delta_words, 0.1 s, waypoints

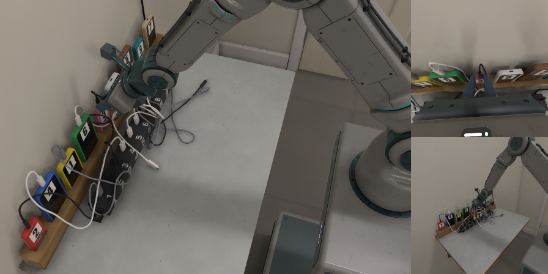R -238 751 638, -67 71 21, 29 0 96, 18. Base. Camera 891, 0 81 58, 100 1 0

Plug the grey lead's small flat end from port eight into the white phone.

R right 12 up 10 near 4 open 3 B500500500
